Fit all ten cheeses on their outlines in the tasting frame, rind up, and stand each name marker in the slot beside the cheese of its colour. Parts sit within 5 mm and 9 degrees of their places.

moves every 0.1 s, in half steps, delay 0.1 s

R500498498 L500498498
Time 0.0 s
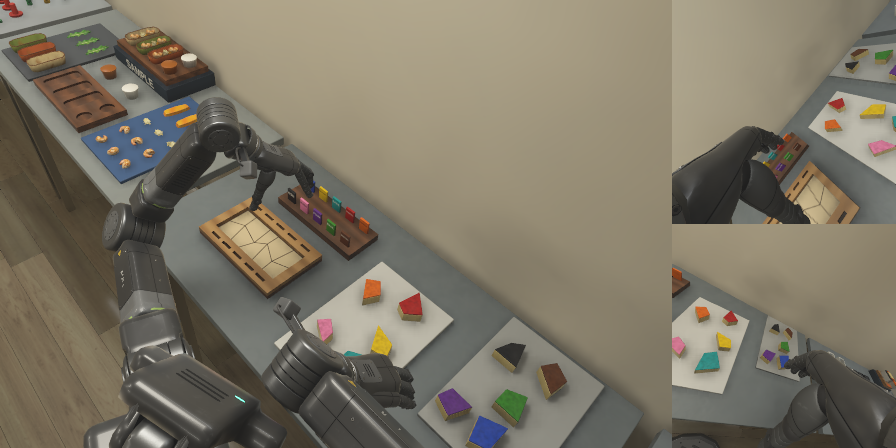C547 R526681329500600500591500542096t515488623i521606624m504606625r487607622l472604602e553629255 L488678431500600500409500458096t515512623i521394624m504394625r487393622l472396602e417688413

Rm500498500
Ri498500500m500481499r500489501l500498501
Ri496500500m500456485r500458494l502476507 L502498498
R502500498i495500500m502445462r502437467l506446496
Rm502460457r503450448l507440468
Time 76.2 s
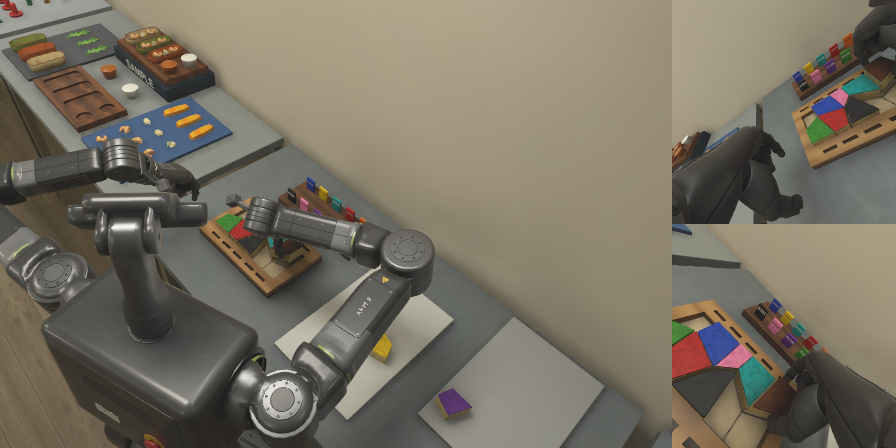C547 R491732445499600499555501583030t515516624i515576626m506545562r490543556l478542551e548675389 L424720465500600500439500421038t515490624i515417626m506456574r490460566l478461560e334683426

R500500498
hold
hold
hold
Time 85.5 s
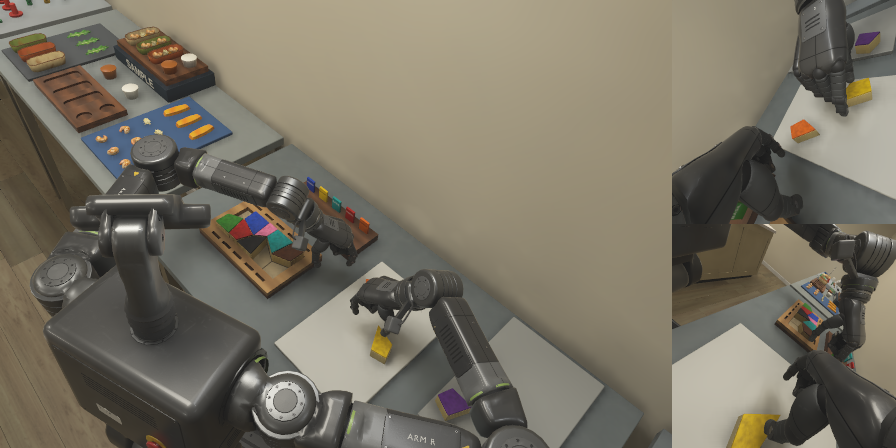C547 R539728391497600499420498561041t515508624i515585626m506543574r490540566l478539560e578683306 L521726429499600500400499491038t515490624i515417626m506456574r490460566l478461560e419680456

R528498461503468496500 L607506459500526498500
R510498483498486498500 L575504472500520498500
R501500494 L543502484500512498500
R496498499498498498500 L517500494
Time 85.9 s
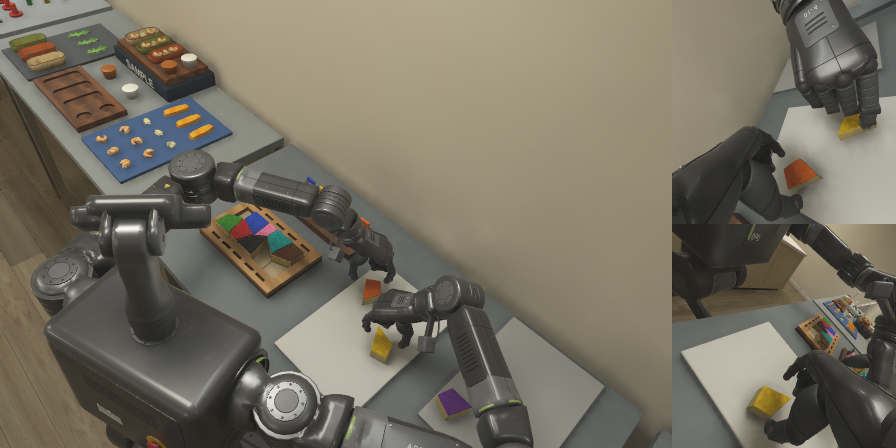C547 R544728384499600500410499544041t515508624i515585626m506543574r490540566l478539560e577684300 L540728421499600500400499508038t515490624i515417626m506456574r490460566l478461560e440682448

hold
hold
hold
hold
hold
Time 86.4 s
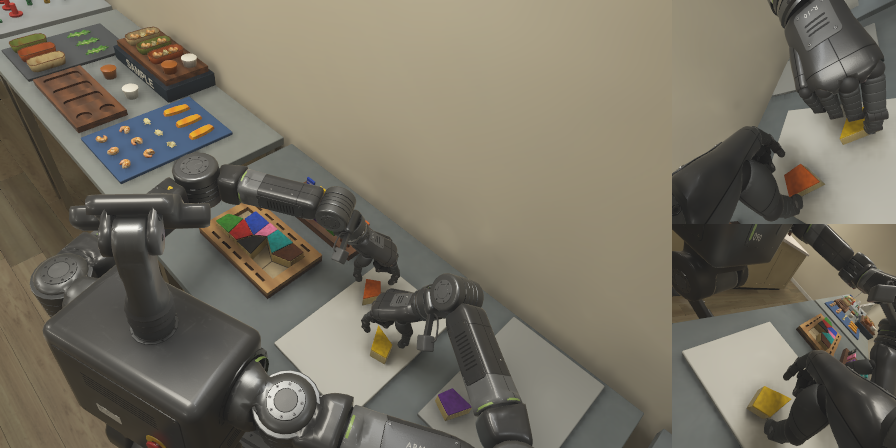C547 R544728384500600500410500543041t515508624i515585626m506543574r490540566l478539560e577684301 L541728421500600500400500509038t515490624i515417626m506456574r490460566l478461560e442683447

L494498501
R496498501
hold
hold
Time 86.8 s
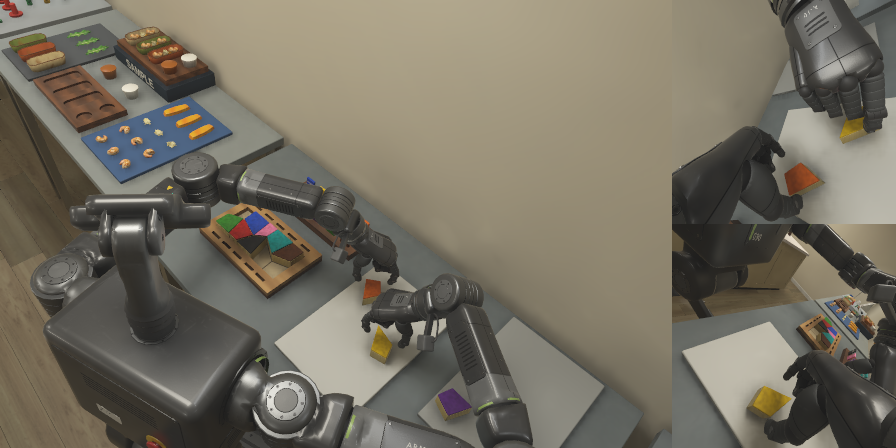C547 R544728384500600500410500543041t515508624i515585626m506543574r490540566l478539560e577684301 L541728421500600500400500509038t515490624i515417626m506456574r490460566l478461560e442683447

hold
L496512499t500497500i500503500
L496526501t500495500i500504500
L496534501i500504500
R496498499 L498528500t500499500i500501500
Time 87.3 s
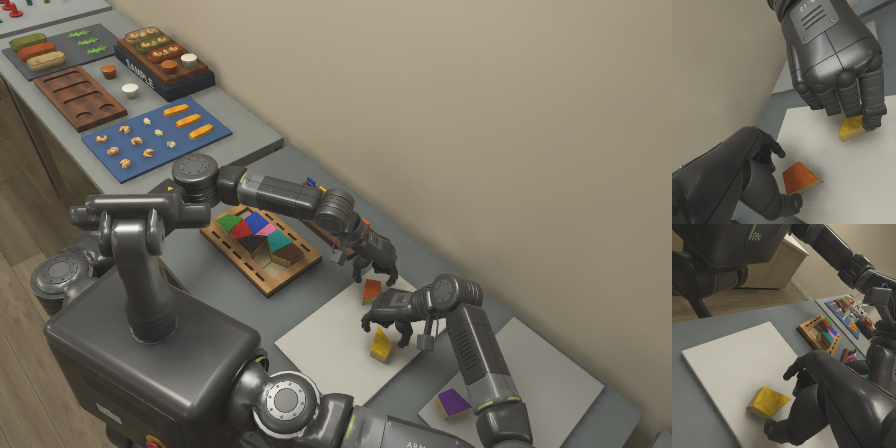C547 R544728384500600500410500543041t515508624i515585626m506543574r490540566l478539560e577684301 L541731421500600500400500509035t515488624i515419626m506456574r490460566l478461560e442685447

L498524500t501495499i501506499m500500499r500500499l501500499
L496516497t500499500i500502500m500500501r499500500l501500500
L496508499t500498500i500503500m500500501r499500500
Lt500501500i500498500r500500501
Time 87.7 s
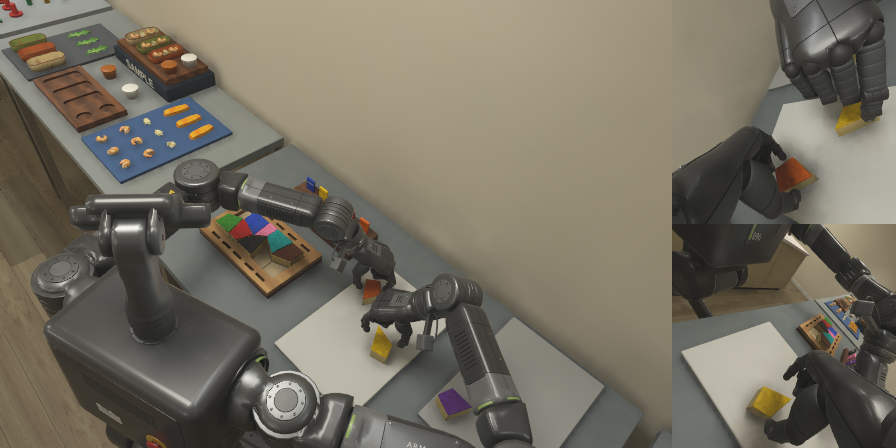C547 R544728384500600500410500543041t515508624i515585626m506543574r490540566l478539560e577684301 L541736421500600500400500509028t515483624i515424625m506456574r490460566l479461559e441688447

hold
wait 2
L498498500502502500500t500495500i500505500
L500500500
Li500505500
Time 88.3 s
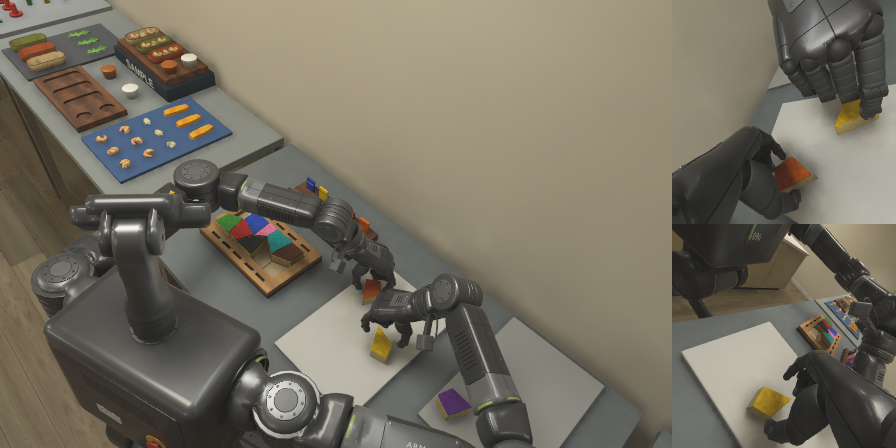C547 R544728384500600500410500543041t515508624i515585626m506543574r490540566l478539560e577684301 L541737421500600500400500509029t515483624i515423625m506456575r490460567l479461560e441688447

Lt500497500i500505500
Lt500497500
Lt500497500i500505500
Lt500498500i500503500m500500499r500500499
Lt500494499i501507498m500500497r500500497l500499498
Lt500491499i501509498l501500497
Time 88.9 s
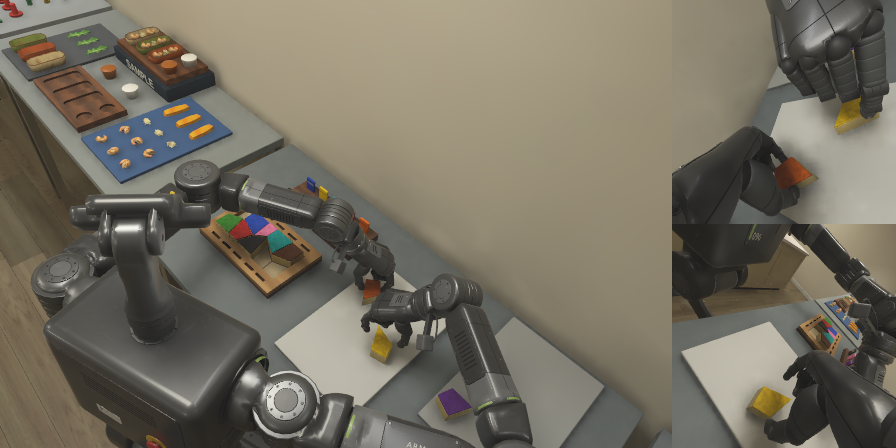C547 R544728384500600500410500543041t515508624i515585626m506543574r490540566l478539560e577684301 L541737421500600501400500510021t515479624i515430626m506456574r490460566l479461560e442688447

L498494498t501491498m500500497r500500497l501500497
L496482497t501489498i501509498m500500497r500500497l501500497
L496464499m500500497r500500497
L485446508500502500500i501510498m500500497r500500497l500500498e489468507
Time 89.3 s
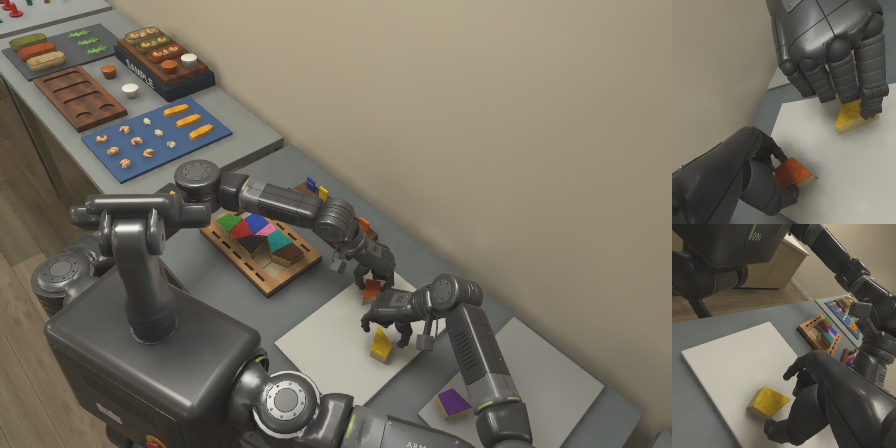C547 R544728384500600500410500543041t515508624i515585626m506543574r490540566l478539560e577684301 L541736421500600500400500510019t515478624i515431625m506456570r490460562l479461556e442688447

L469436520500506500500m500500497r500500497l500500498e474466514
L438452542500514500500e441482530
L411476560498520500500m500500497r500499497l500499498e418504539
L390494575498524500500e395518542
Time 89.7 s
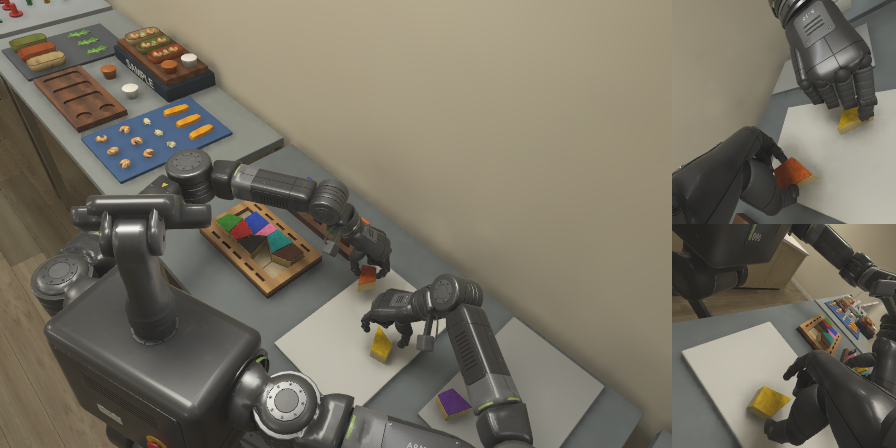C547 R544728384500600500410500543041t515508624i515585626m506543574r490540566l478539560e577684301 L536726425500600501401500514019t515478624i515431625m507456567r490460559l479461553e436682450

L382498580498524500500m500500497e386522536
R498498498 L377500586500526500500m500499498r500499499l500499499
L377498584500528500500
L375498583500528502500
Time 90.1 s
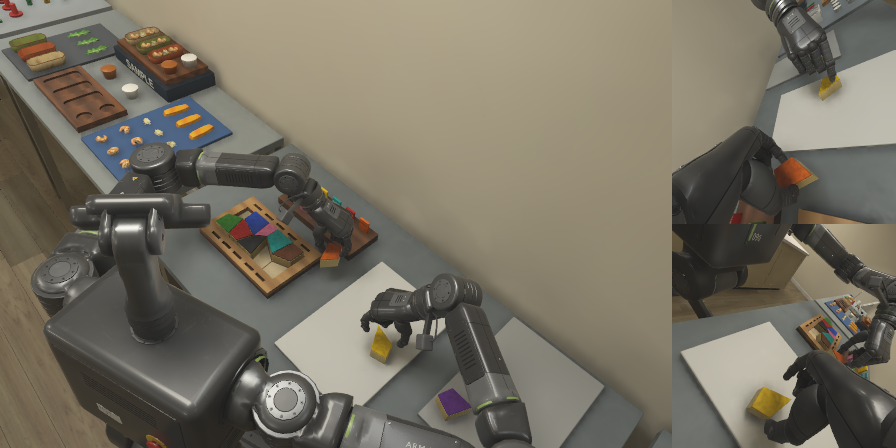C547 R544728384500600500410500543041t515508624i515585626m506543574r490540566l478539560e577684301 L514726440500600500404500529019t515478624i515431625m507456563r490459557l479459552e415686457

L375498583500528502500r499499499l500499499e405514503
L377498584500526502500e413510498
L375498587500528500500e420508495
L375500585500528502500e430508492
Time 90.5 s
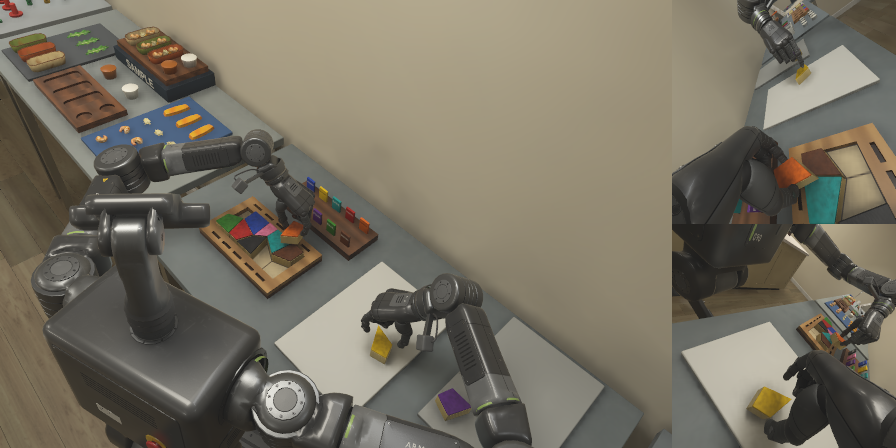C547 R544728384500600500410500543041t515508624i515585626m506543574r490540566l478539560e577684301 L490725457500600500411500546019t515478624i515431625m507455563r490458556l478458551e395690458

L377498586500526500500e441504492
L390498575500524502500e457498492
L404500563500520502500
L436502541500514502500
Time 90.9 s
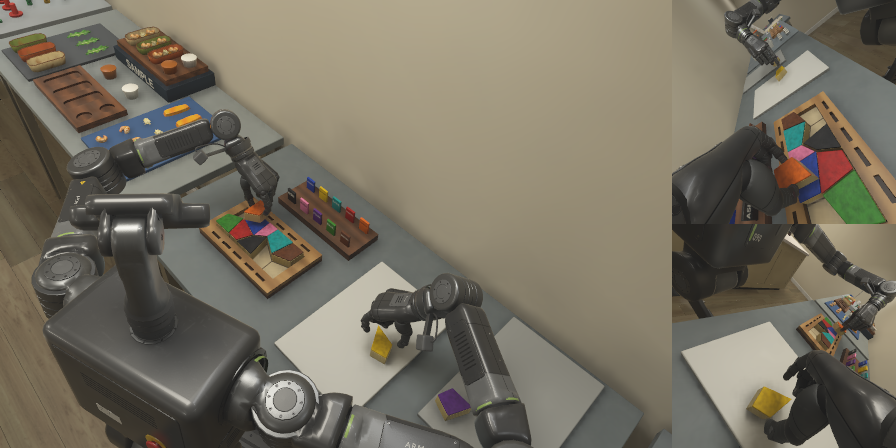C547 R544728384500600500410500543041t515508624i515585626m506543574r490540566l478539560e577684301 L467726473501600500421500561019t515478624i515431625m507455563r490458556l478458551e383691457

L462506523500508500500
L485506508
hold
L500500500
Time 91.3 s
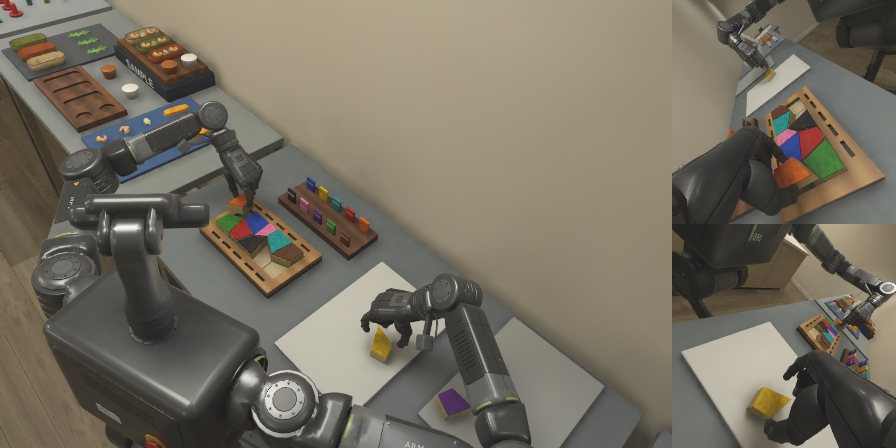C547 R544728384500600500410500543041t515508624i515585626m506543574r490540566l478539560e577684301 L458727479501600500425500567019t515478624i515431625m507455563r490458556l478458551e380692456

L500500500
hold
hold
L498498498
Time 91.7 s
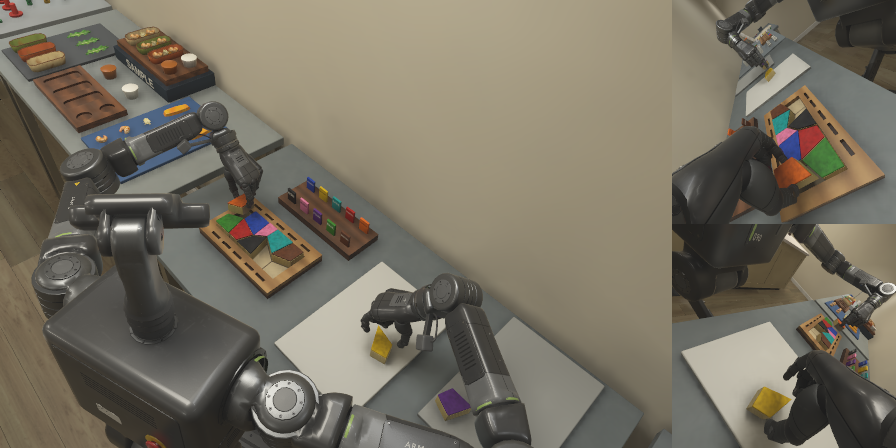C547 R544728384500600500410500543041t515508624i515585626m506543574r490540566l478539560e577684301 L458727479500600500425500566019t515478624i515431625m507455563r490458556l478458551e380692456

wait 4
R498512500t500502500i500498500 L498500500498504500500
R498528500t500505500i500496500 L498502500498506498500
R498536500500502500500i500496500 L498506500
R500530500t500504500i500496500 L498510498
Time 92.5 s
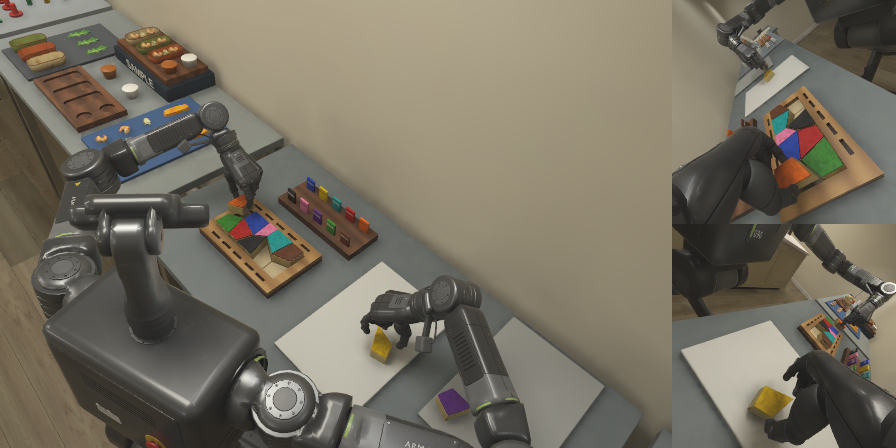C547 R544731384500600500410500543038t515510624i515583626m506543574r490540566l478539560e577685301 L458728479501600499427501568019t515478624i515431625m507455563r490458556l478458551e381692456

R498522498t500503500i501496500m500500499l501500499 L499516496
R498516498t500501500i500499500m500501500l501500500 L501518494
R498510498t500502500i500497500 L501518496
Rt499500500i500501500m500500501 L498516498
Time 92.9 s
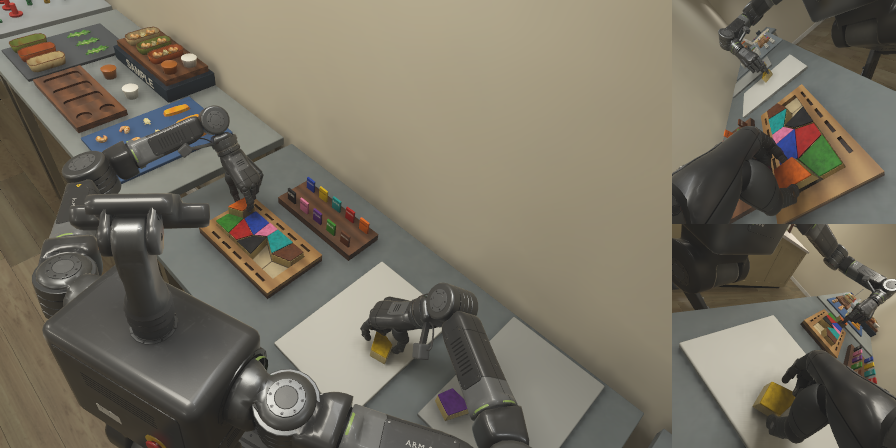C547 R544736384500600500410500544032t515514624i515578626m506543574r490540566l479539559e577685301 L459731479501600499427501568019t515478624i515431625m507455563r490458556l478458551e381694456

Ri500501500 L498510498
hold
hold
Rt501500500
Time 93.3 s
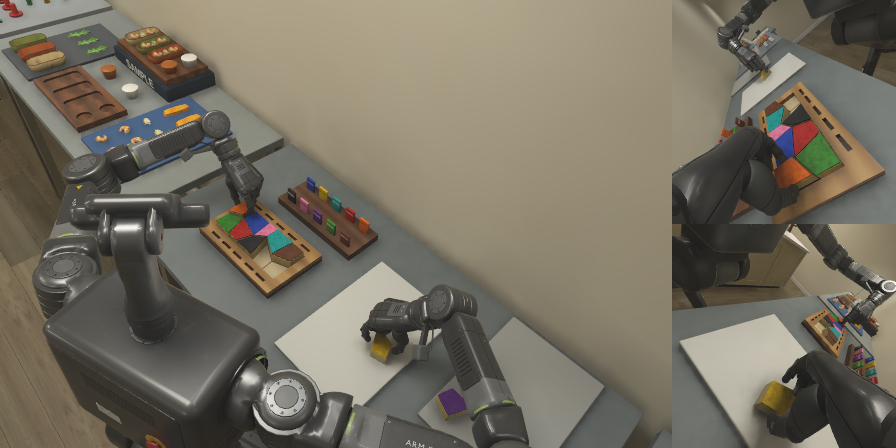C547 R544737384500600500410500544032t515515624i515579626m506544575r490540566l479539559e577685301 L459733479501600499427501568019t515478624i515431625m507455563r490458556l478458551e380695456

hold
hold
L498498498
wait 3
R498498500t500505500i500495500 L498496498t500495499i500505499
R498500502500498500500 Lt500501500i500501500
Rt500505500i500495500 Li500499500
Rt500504500i500494500 L498494500t500501500i500498500
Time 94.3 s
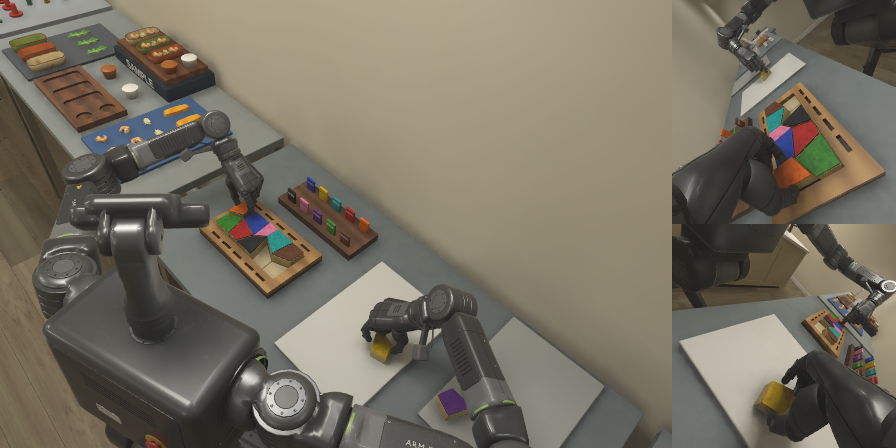C547 R544737385500600500410500544027t515518624i515576626m506544575r490540566l479539559e577685301 L459733478501600499427501568021t515479624i515431625m507455563r490458556l478458551e380695456

Rt500504500i500494500 L498482500t500501500i500498500
Rt499500500i500498500 L498466498498498500500t500503500i500498500
Rt500505499i501495499m500500499r500500499l500500499 L491442495500490500500i500495500m500501504r500502503l500501501
R498496498t500509498i501491498m500500497r500500497l500500498 L481430491500476500500m500500506r500501506l501502505e465468493
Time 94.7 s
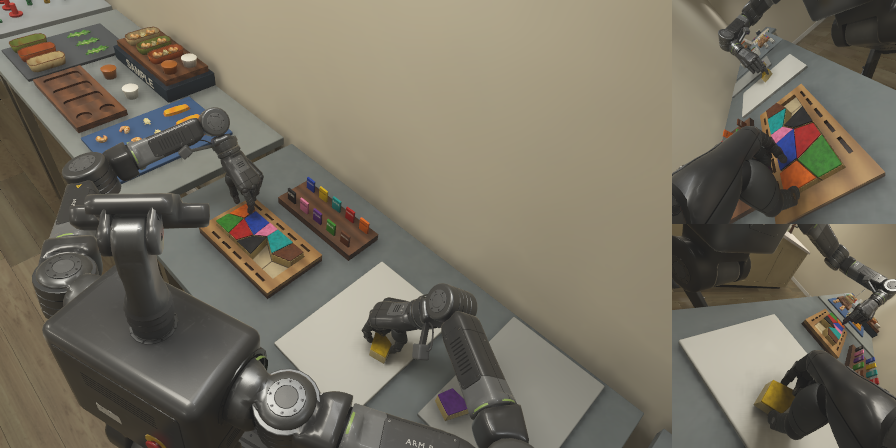C547 R544737385500600500410500543024t515520625i515572626m506543575r490540566l479539559e577685301 L459730479501600499427501568024t515480624i515428625m507455563r490458556l478458551e381694456

R498484498t501511498i501490498l501500497 L462442486500452500500m500500506r500501505l500502504e422470477
R496468499t501511498i501489498m500500497r500500497 L447468478500430500500t500501500m500500506l501502506
R489446507m500500497r500500497l501501497 L433488474500412500500m500501505r500500502
R475436517500502500500m500500497 L429496472500404500500r500500502l501500504
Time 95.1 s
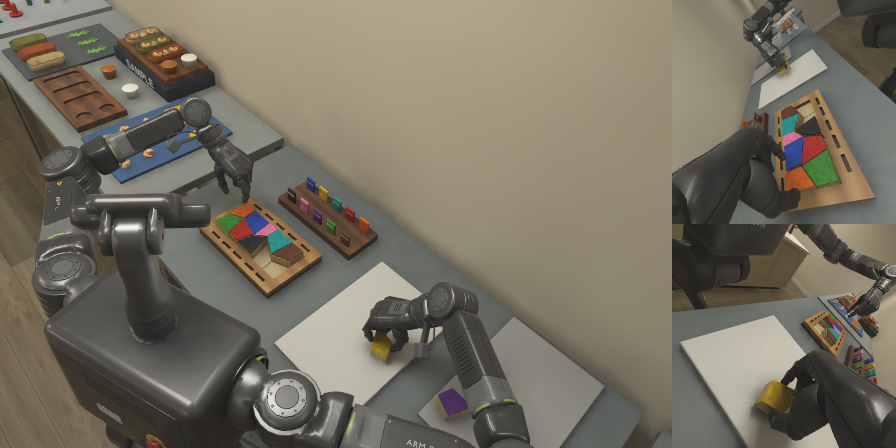C547 R544735385500600500410500543022t515521624i515571626m506544571r490540563l479539557e577685301 L453720476501600499411501545028t515482624i515424625m507456570r490460561l478460556e368689452

R452450538500506500500m500500497r500500497l500500498 L427498472500400500500m500500502r500500502l500500502
R431474557500508500500m500500497r500501497l500500498e514482571 L428500470500402502500r500500502
R411492574500508500500e515476597 L430498470498400502500r500500502
R399496585500510500500m500500497r500501498l500501498 L431498472498402500500r500500502
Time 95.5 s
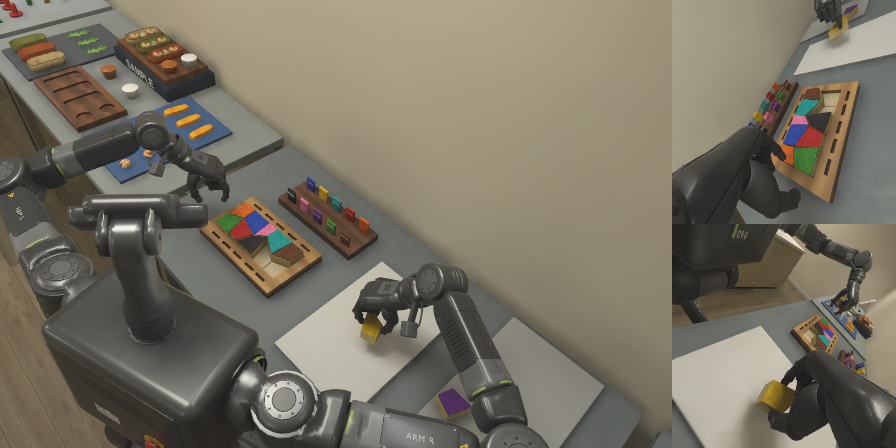C547 R536726391500600500411500546022t515521624i515571626m506544568r490540559l479539554e579683309 L439720471500600501402500482028t515483624i515424625m507456574r490460564l478461559e345687438

R393500588500510500500 L439498475498412500500
R390500590502510500500m500500497r500501498 L448498481500426500500
R390500590502510500500e481476637 L465498487500448500500
R392498590502512502500m500501498r500501499l500501499e469470633 L481498493500470500500
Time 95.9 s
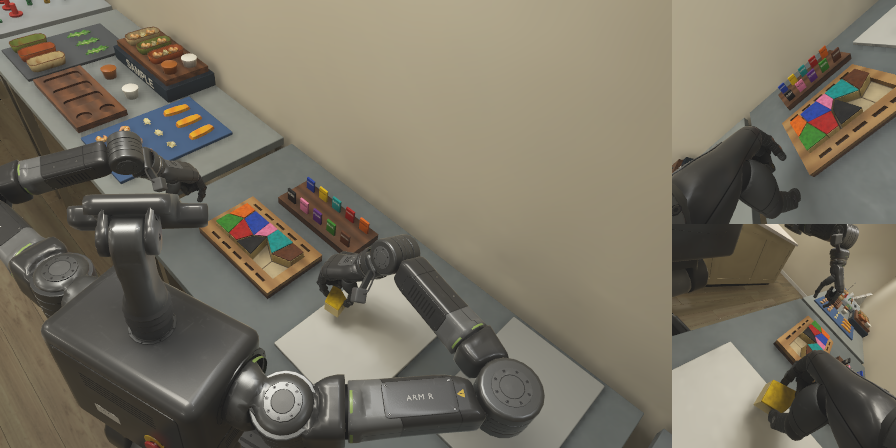C547 R516725408500600499414501551022t515521624i515571626m506544564r490541557l478540552e580679333 L427720466500600500428500430028t515483624i515424625m507456574r490460566l478461559e335685427

R394498590502512500500e457472631 L492500497498488502500
R394498590502512500500e445478630
R393500588502510500500r499501499e434478626
R395498586502510500500e425478617 L502496498500500500500
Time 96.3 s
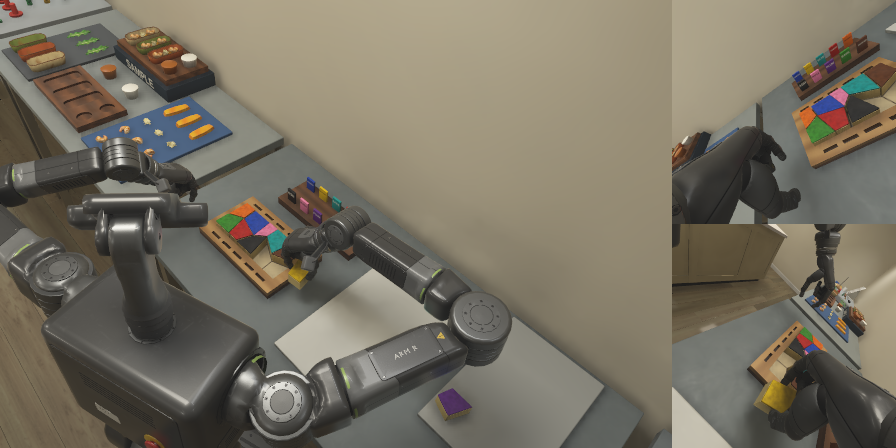C547 R496726425500600499418501558022t515521624i515571626m506545562r490542556l478541551e572673359 L424720465500600500439500421028t515483624i515424625m507456574r490460566l478461559e334685426

R408498576502510500500e428484597
R422498564502508502500e435486576
R452502542502506502500e455494548
R475504523e476500525
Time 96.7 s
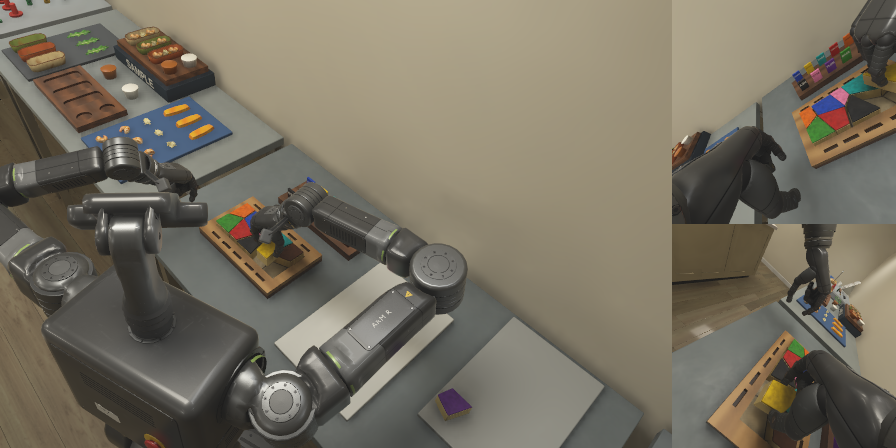C547 R477726440500600499422501562022t515521624i515571626m506545562r490543556l478541551e558670379 L424720466500600500439500421028t515483624i515424625m507456574r490460566l478461559e334685426

R493506507502502500500e490504511
R500504502e497504504
L500498498
R500500498
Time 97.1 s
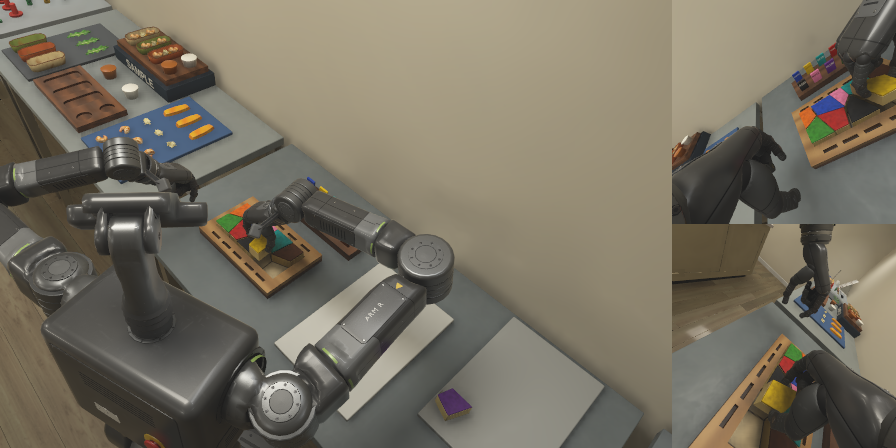C547 R474727444500600500423500563022t515521624i515571626m506545562r489543556l478541551e555670382 L424720466500600500439500421028t515483624i515424625m507456574r490460566l478461559e334685426

hold
hold
hold
hold
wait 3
